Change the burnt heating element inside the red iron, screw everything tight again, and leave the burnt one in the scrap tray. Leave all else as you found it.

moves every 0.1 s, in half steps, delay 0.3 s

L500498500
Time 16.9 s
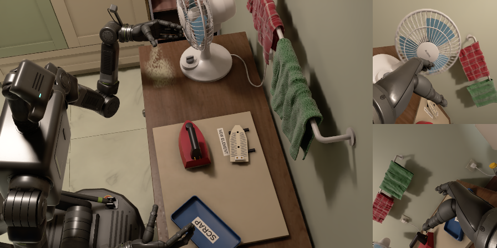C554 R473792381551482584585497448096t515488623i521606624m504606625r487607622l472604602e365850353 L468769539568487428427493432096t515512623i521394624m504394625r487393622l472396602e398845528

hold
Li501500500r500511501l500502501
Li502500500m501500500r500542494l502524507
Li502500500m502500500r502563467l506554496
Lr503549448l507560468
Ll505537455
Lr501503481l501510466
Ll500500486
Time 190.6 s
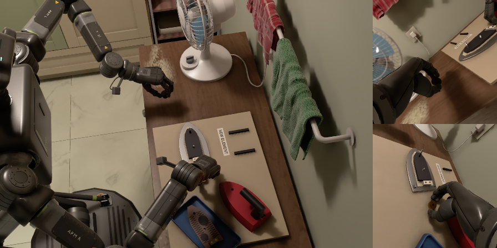C554 R494826431500600500550500586028t515526625i524568625m506569625r490540566l479539559e437785347 L461815513537593499407537504020t515471624i523438626m506435626r490459564l479461558e378748574

Rt501514496i499493498m500493498l501500497
Rr500500497
Rt501512496i499492498r500500497l501501497
Rt501512497m500494498r500500497
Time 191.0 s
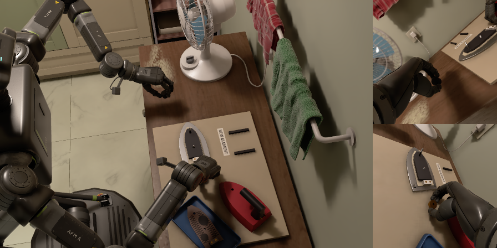C554 R494826431500600500550500586020t515530624i524565625m506565625r490540565l479539559e437786347 L461815513537593499407537504020t515471624i523438626m506435626r490459564l479461558e378748574

Rr500500497l500500498
R498488501500498500500r500500497l500500498
R497472506500492500500
R494458517500482500500t501512496i499494498m500496498r500501498l500501498
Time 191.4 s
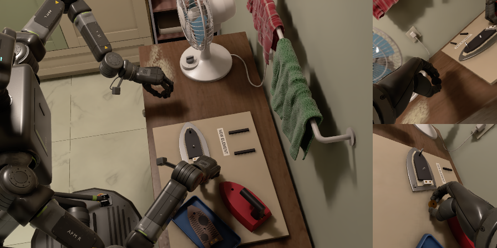C554 R494826431500600500550500586019t515531624i523565625m506564625r490540561l479540555e437786347 L461815513537593499407537504020t515471624i523438626m506435626r490459564l479461558e378748574

R490456531500470500500t501511497m500496499e526476522
R489464541500462500500t501510498
R487470546500458500500t501511497r499501499l500501499
R486476549500458500500t501512497m499495498
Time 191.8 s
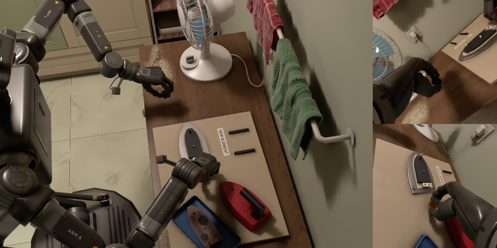C554 R494822432500600500545500589019t515530624i523565625m506564625r490540558l479540553e439784348 L461815512537593499407537504020t515471624i523438626m506435626r490459564l479461558e378748574

R486480549500460500500t501511497m499496498r500501499l500501499
R485486552500460500500t501509497i500495499r500502499
R485490552500460500500m500497499
R485494552500460500500
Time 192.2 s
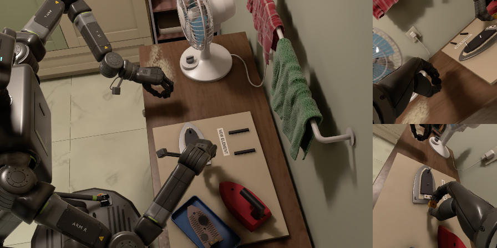C554 R492816441500600500519500598019t515530624i523565625m506564625r490541557l478541551e444781356 L461815513537593499407537504020t515471624i523438626m506435626r490459564l479461558e378748574

R485498552500460500500t501511497i499493498m500496498
R487508546502464499500t501512497m500495498
R489518534502470499500i498492498
R492520518500480500500
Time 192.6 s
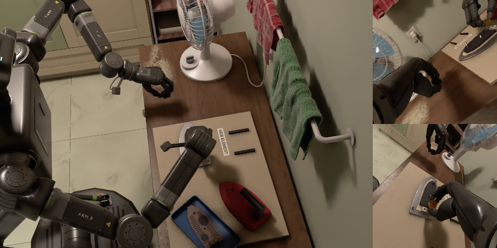C554 R489814452500600500491500600019t515531624i524565625m506564625r490543556l478542551e449779368 L461815513537593499407537504020t515471624i523438626m506435626r490459564l479461558e378748574

R495510507500490500500
hold
hold
hold
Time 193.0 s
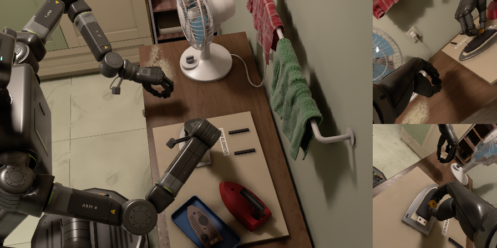C554 R487817460500600500470500595018t515531624i523565625m506564624r490543556l478542551e451779377 L461815513537593499407537504020t515471624i523438626m506435626r490459564l479461558e378748574

hold
hold
Rt501511497i500493498m500496499
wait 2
R500504496t501510498i499494499
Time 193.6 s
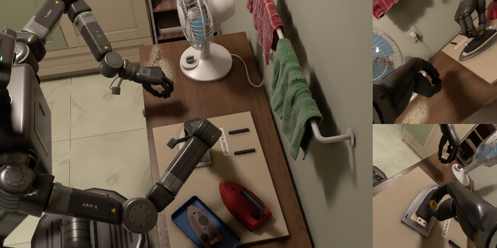C554 R487818460500600500469500595018t515531624i523565625m506563624r490543556l478542551e451779378 L461815513537593499407537504020t515471624i523438626m506435626r490459564l479461558e378748574

R500508496501500502500t501509498m500497499
R500512496t501508498
R499510498t501506498i499496498m500498499
R499506498t501504499i499497499r500500501l500500501
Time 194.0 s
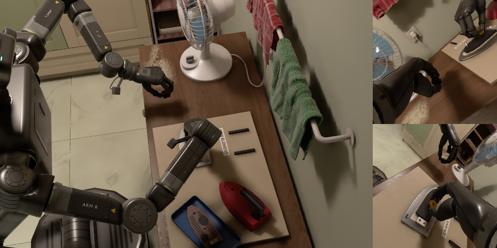C554 R487818460500600500469500595018t515530624i524564625m506564625r490543556l478542551e451779378 L461815513537593499407537504020t515471624i523438626m506435626r490459564l479461558e378748574

Rt501503499m500499500r500499502l501499502
Rt501506498i499496499m500498499r500499502
Rt501511497i499494498m500496498
Rt502512497i499493498r500501499l500500499
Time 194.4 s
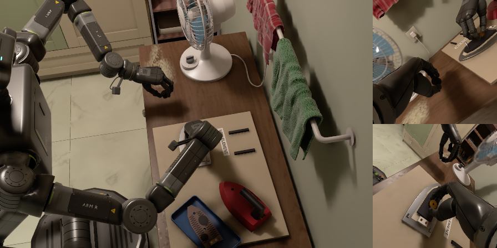C554 R487820460499600501469499595019t515530624i524565625m506564625r490543556l478542551e450780378 L461815513537593499407537504020t515471624i523438626m506435626r490459564l479461558e378748574

R498500497500516500500t502510498m500496499l500501499
R498500497500544500500t501508498i499495499m500497499r500501498l500501499
R498500497500570500500t501507498m500498500
R498500497500590500500l500500499
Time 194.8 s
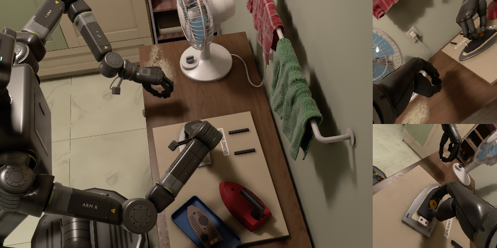C554 R487820460499600501470499595018t515530624i524564625m506563624r490542557l478541552e450781378 L461815513537593499407537504020t515471624i523438626m506435626r490459564l479461558e378748574

R498500497500600500500t501506499e479524459
R499500498502604499500i499495499
R499500498502606499500t501505499r500500501l501500501
R499500498500608500500m500498499
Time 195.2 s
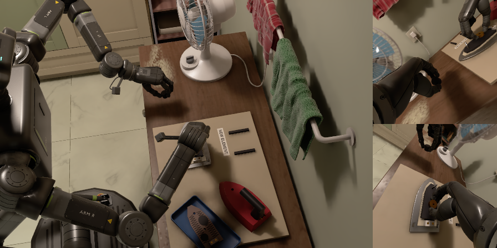C554 R487820460499600500519500598019t515530624i524565625m506564625r490543556l478542551e448783370 L461815513537593499407537504020t515471624i523438626m506435626r490459564l479461558e378748574

R499500498500614500500i499496499
R499500498499618498500m500499500
R501500497499620498500l500499501
R501500497499620498500
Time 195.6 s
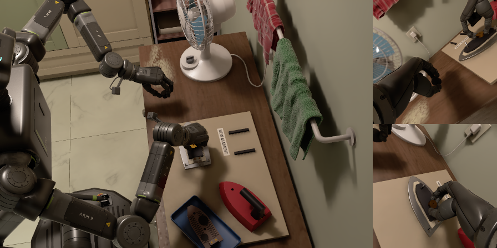C554 R487820460499600501579500561019t515530624i524564625m506563625r490543557l479542552e444789370 L461815513537593499407537504020t515471624i523438626m506435626r490459564l479461558e378748574

R501500497499616498500
R499500498499596498500e494494591
R498500501500570500500e522454552
R499500498500552500500t502506499i500497499r500499501e550408520
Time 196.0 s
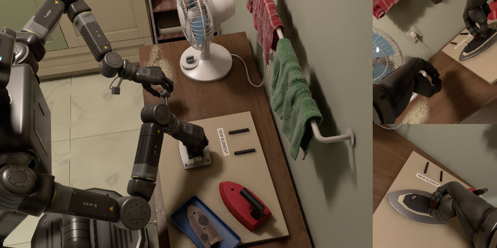C554 R487820460500600501599500484019t515529624i523564625m506563625r490543557l478541552e443794387 L461815513537593499407537504020t515471624i523438626m506435626r490459564l479461558e378748574

R503498496498536501500t501502500i500499500r500499500e548410508
R502496495t501499500i500499500m500499500r500500499e528444505
R499496498499486503500t500499500i500501500m500501500r500501499e515476485
R499494498501454502500t501499500i500502500m500502500
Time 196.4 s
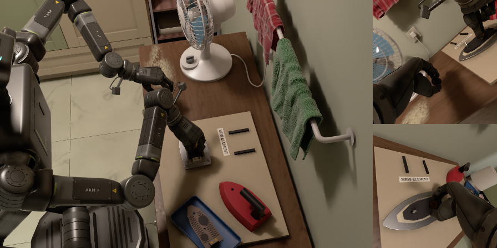C554 R487820460501600500581499441020t514529624i524564625m506564625r490542558l478541553e446786398 L461815513537593499407537504020t515471624i523438626m506435626r490459564l479461558e378748573

R498494497500424500500t501498500i500503500m500503500
R498494497500404500500t500496500i500504500m500504500
R498494497500394500500t500496500i500505500m500506500r500500503l500500502e509478401
R499496498500390500500t500497500i500504500r500498506
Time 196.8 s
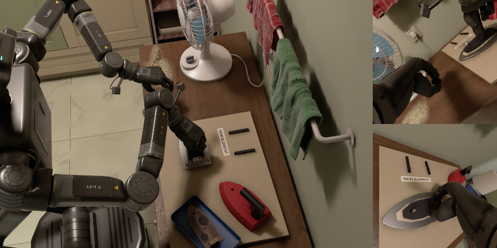C554 R487820460500600500589500455023t514527625i524565625m506565625r490543557l478541553e451779395 L461815513537593499407537504020t515471624i523438626m506435626r490459564l479461558e378748573

R499496498501388502500i500503500l501497503
R499498498503388501500r499500503l501498503e494474421
R499496498503396501500m500501500r499500502l501499503
R499496498502404499500r500500502l500500502
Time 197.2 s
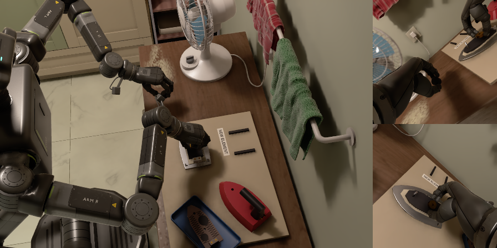C554 R487820460500600499597500526033t514523624i524571625m506571625r491541561l478541554e452775377 L461815513537593499407537504020t515471624i523438626m506435626r490459564l479461558e378748573

R499496498502408499500l500500502
R501496497503412501500r500499501
R502496499503414501500r500499501
R500498500500410500500r500499501
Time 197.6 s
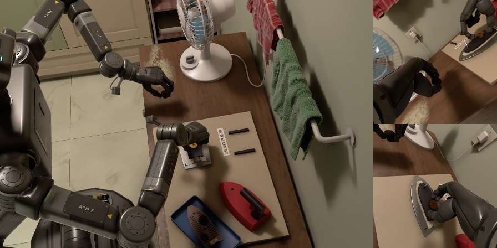C554 R487820460500600499556501583034t514522624i524572625m506572625r490541564l479539558e451770365 L461815513537593499407537504020t515471624i523438626m506435626r490459564l479461558e378748573

R499500498500406500500
R497500499500408500500t501505500i500495500m500495500
R497500499502416499500
R497500499502436499500t500505500i500495500m500495500
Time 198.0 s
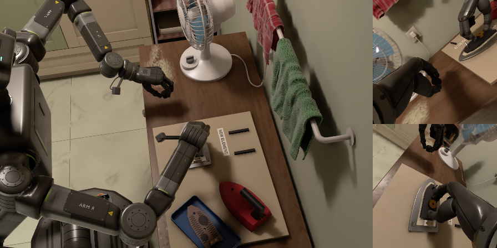C554 R487820460500600499499501600034t514522624i524572625m506572625r490540566l479539559e452769367 L461815513537593499407537504020t515471624i523438626m506435626r490459564l479461558e378748574

R497498499500466500500t500501500i500499500m501500500
Rt500505499i500498500m500498500r500500499l500501500
Rt500506498i500497499m500497499r500500497l501501498
R501498497500514500500t500506498
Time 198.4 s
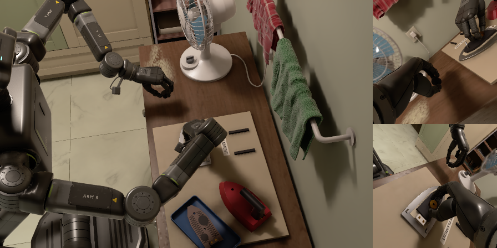C554 R487820460499600500450499587024t515527624i524566625m506567625r490540566l479539559e454770380 L461815513537593499407537504020t515471624i523438626m506435626r490459564l479461558e378748573

R499498498500540500500r500500497l501500497
R499498498500566500500r500500497e493500435
R499498498502582499500r500500497l500500498
R499498498502590499500l500500498
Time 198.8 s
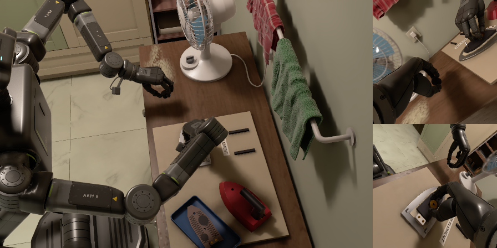C554 R487820460499600500453500588020t515529624i524564625m506565625r490540563l479540557e454770381 L461815513537593499407537504020t515471624i523438626m506435626r490459564l479461558e378748574

R499498498502592499500r500501498l500501498
R499498498502588499500e492496465
R499498498503586501500
R499498498501588502500i499498500r499501499
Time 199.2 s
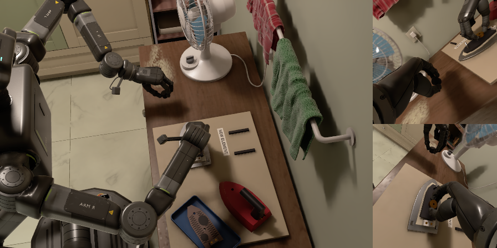C554 R487820460500600500508500600020t515530623i524565625m506565625r490540560l479540554e453770368 L461815513537593499407537504020t515471624i523438626m506435626r490459564l479461558e378748574

R499498498500590500500
R500498500500598500500
R500498500500606500500
R499498498500610500500
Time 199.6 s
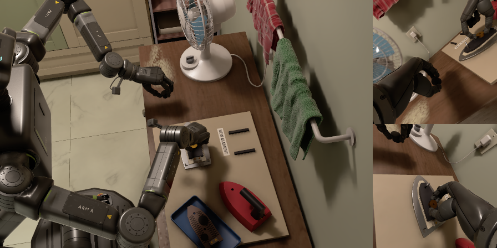C554 R487821460499600500563500578020t515530623i524565625m506565625r490541559l479540553e451770364 L461815513537593499407537504020t515471624i523438626m506435626r490459564l479461558e378748573

R501498497499610498500e503520590
R501498497499612498500
R501498497500608500500e496512603
R499500498500598500500t501506500r500501499e499492592
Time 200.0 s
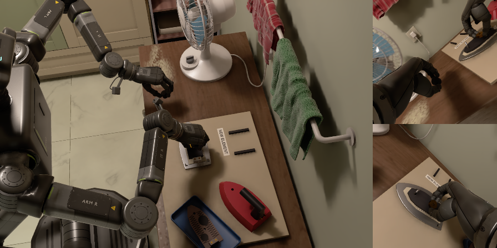C554 R487821460500600501599500516020t515529623i523565625m506565625r490541559l479541553e452775374 L461815513537593499407537504020t515471624i523438626m506435626r490459564l479461558e378748574

R498500497498578501500e504470573
R498498497498546501500t502505499
R500498496500520500500
R500498496500504500500
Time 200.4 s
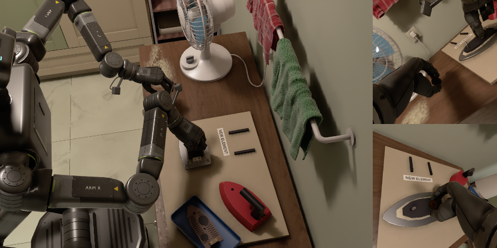C554 R487821460500600501586500449020t514529624i523564625m506565625r490542558l479541553e452777393 L461815513537593499407537504020t515471624i523438626m506435626r490459564l479461558e378748573

hold
hold
Rt500503500i500499500e504488500
R499496498500494500500t499500500i500499500m500501500e507478496
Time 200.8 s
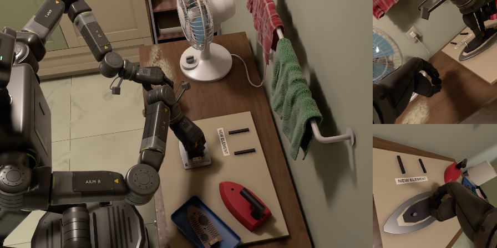C554 R487820460500600500578500437021t516529624i523564625m506565624r490542558l479540553e452774398 L461815513537593499407537504020t515471624i523438626m506435626r490459564l479461558e378748573

R501494497500472500500t500499500i500501500e511472475
R499494498500444500500t500499500i500502500m500502500
R498494497500418500500t500498500i500503500m500503500e513476426
R498496497500400500500t500498500i500504500m500503500
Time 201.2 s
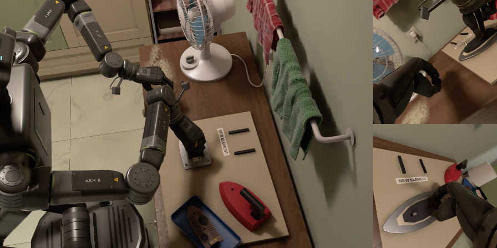C554 R487820460500600500580500440022t515528624i523564625m506565624r490542558l479540553e453772398 L461815513537593499407537504020t515471624i523438626m506435626r490459564l479461558e378748573

R498496497500390500500t500496499i500504500m500503500
R497496499501388502500r500500501
R497496499503388501500t500498500i500502500m500502500r500498503l500500502
R497496499502390499500r500497504l500500503
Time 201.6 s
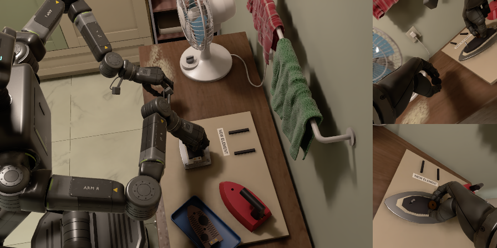C554 R487820460500600499600500493028t515525624i523568625m506568624r490542558l479540553e455767385 L461815513537593499407537504020t515471624i523438626m506435626r490459564l479461558e378748573

R499496498502398499500i500501500m500502501l500500503
R499496498503408501500r500500502l500500503
R500496500503414501500r500500502
R500496500502418499500r500500502
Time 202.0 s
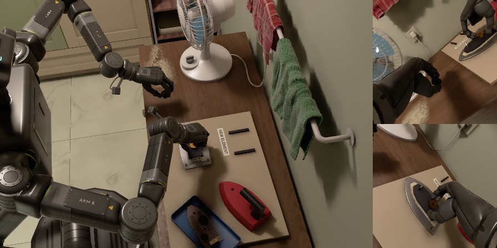C554 R487820460500600499577501564033t515522624i523571625m506571625r490539561l478540556e454765368 L461815513537593499407537504020t515471624i523438626m506435626r490459564l479461558e378748573

R502496499502420499500r500500502
R499498498502418499500l500499501
R497498499503412501500r500501501
R497500499500410500500t500503500i500497500m500496500r500501501l501499501
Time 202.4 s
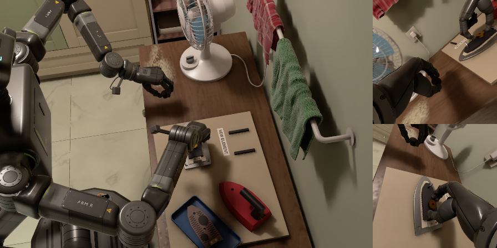C554 R487820460500600499529501596034t515522624i524571625m506572625r490539564l478540558e453762364 L461815513537593499407537504020t515471624i523438626m506435626r490459564l479461558e378748573

R497500499500416500500t500504500i500496500m500495500
R497500499500432500500t500504500i500496500m500495500
R497500499502460499500t500504500i500496500m500495500
Rt499503500i500496500m500497500
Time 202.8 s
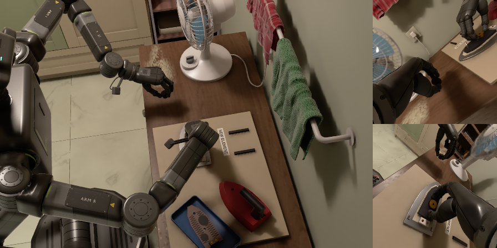C554 R487820460500600500471500596031t515524624i524570625m506570626r490540565l479539559e454766372 L461815513537593499407537504020t515471624i523438626m506435626r490459564l479461558e378748573

R498498497500498500500t500502500i500499500
R500498496500508500500t500505499i500499500m500498499r500500497l500500498e503492494
R501498497500532500500t500503499i500500499m500499499
R501498497499560498500t500504499i500498499m500497499r500500497l500500497
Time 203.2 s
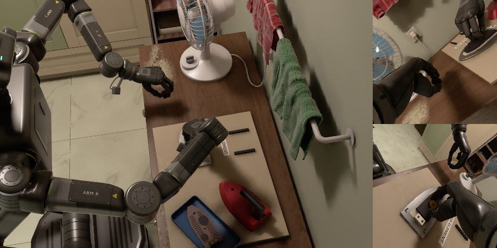C554 R487820460500600501448499586022t515527624i524565625m506564626r490540566l479539559e455767381 L461815513537593499407537504020t515471624i523438626m506435626r490459564l479461558e378748574

R498498497500580500500r500501498
R498498497502588499500r500501498l500501498
R499498498502588499500e495468446
R497498499502582499500t501504499i499497500m500497499r500501498e498474467
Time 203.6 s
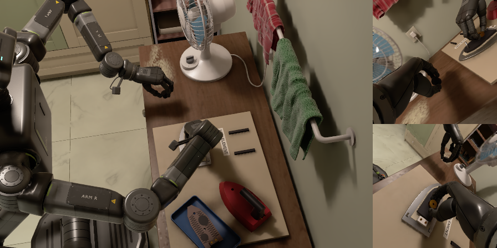C554 R487820460500600499473500596021t515529624i524565625m506564625r490540562l479539557e455766375 L461815513537593499407537504020t515471624i523438626m506435626r490459564l479461558e378748574

R497498499501580502500t501505499l500500499
R497498499501580502500m500497499r500501498l500500498
R497498499500582500500
R497498499502586499500
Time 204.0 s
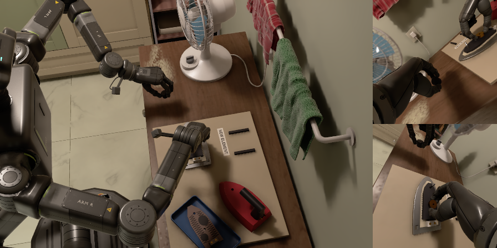C554 R487821460500600500531500595020t515529624i524565625m506564625r490541560l478540555e454762365 L461815513537593499407537504020t515471624i523438626m506435626r490459564l479461558e378748574

R499498498502598499500
R499498498500606500500
R500498500500612500500
R500500500500612500500e505520596
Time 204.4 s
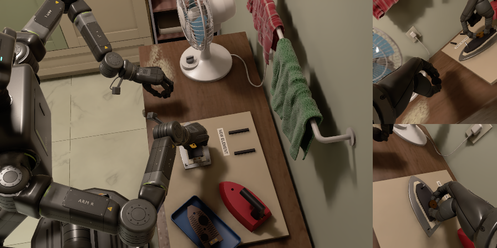C554 R487821460500600500578500562020t515529624i523564625m506563625r490542559l478540553e454762365 L461815513537593499407537504020t515471624i523438626m506435626r490459564l479461558e378748574

R500498500500612500500
R499498498498606501500
R499500498498592501500e491510590
R498500497498570501500t501504500i500499500m500499500e497486568
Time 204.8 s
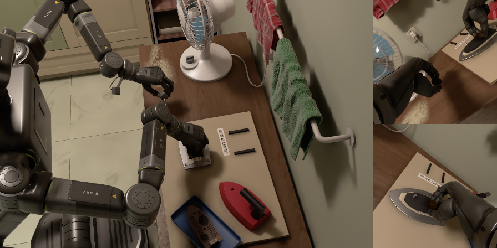C554 R487821460500600501600500492020t514528624i523564625m506563625r490542559l478540553e455768379 L461815513537593499407537504020t515471624i523438626m506435626r490459564l479461558e378748574

R498498497498538501500t500501500i500499500m500499500
R498496497498504501500t500499500i500501500m500501500e507472508
R499496498498468501500t500499500i500502500m500502500e510466474
R498494497500436500500t500498500i500503500m500502500
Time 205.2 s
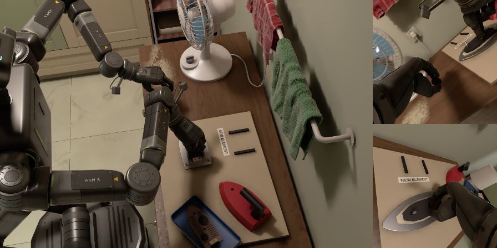C554 R487820460501600500580500440021t514528624i523564625m506563625r490542559l478540553e454769396 L461815513537593499407537504020t515471624i523438626m506435626r490459564l479461558e378748573

R498496497501410502500t501497500i500503500m500503500
R498496497501396502500t501495500i500505500m500506500r500500502l500500502
R498496497500390500500t501497500i500505500m500506500l500499504
R499496498500390500500
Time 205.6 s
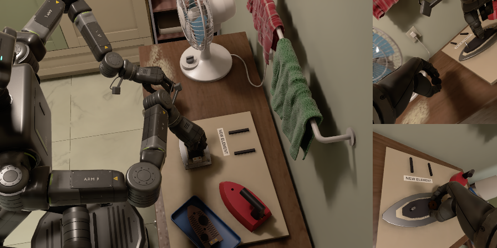C554 R487820460501600500593499463025t514526624i523566625m506565625r490542559l478540553e456764392 L461815513537593499407537504020t515471624i523438626m506435626r490459564l479461558e378748573

R499496498500390500500r500500502l501499504
R499496498502394499500l501500502e492478436
R499498498502404499500r500500502l501500502
R501496497503416501500r500500502
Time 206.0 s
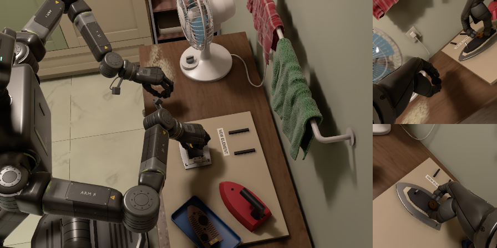C554 R487820460500600499593501536034t515522624i523571625m506571625r490542561l478539557e456761374 L461815513537593499407537504020t515471624i523438626m506435626r490459564l479461558e378748573

R501496497503422501500l500500501
R502496499502424499500r500499502
R502496499502426499500
R500498500500422500500e499544526
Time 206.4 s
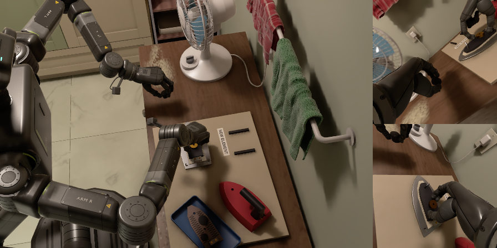C554 R487820460499600500552501585035t515522624i523572625m506572625r490542564l479539559e454757365 L461815513537593499407537504020t515471624i523438626m506435626r490459564l479461558e378748574

R499500498500416500500r500499501e498558542
R496502497500410500500t500504500i500497500m500497500
R496502497500416500500t500505500i500495500m500495500
R497500499502428499500t500505500m500495500
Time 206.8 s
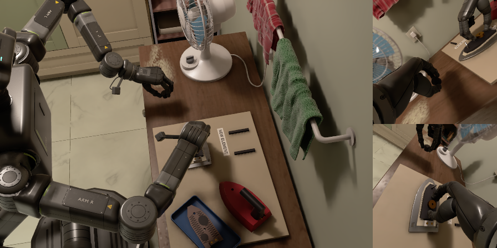C554 R487820460500600500502500600035t515522624i523572625m506572625r490541565l479539560e454760366 L461815513537593499407537504020t515471624i523438626m506435626r490459564l479461558e378748574

R497498499502456499500t500505500i500495500m500495500
Rt500504499i500498499m500498499
Rt500506498i500497499m500497499r500500497l500500497
Rl501500497
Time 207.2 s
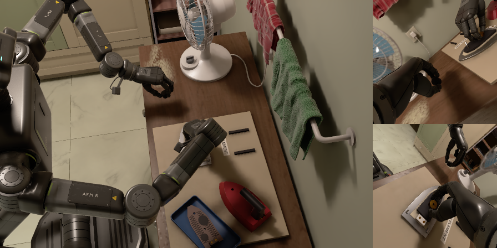C554 R487820460499600501451499587025t515527624i523567625m506567625r490540566l479539560e455767379 L461815513537593499407537504020t515471624i523438626m506435626r490459564l479461558e378748573

R499498498i500498500m500497499r500500497
R499498498499518498500r500500497l501501498
R499498498499544498500l500500498
R500498496500570500500t501505499r500500497l500500498e493496435
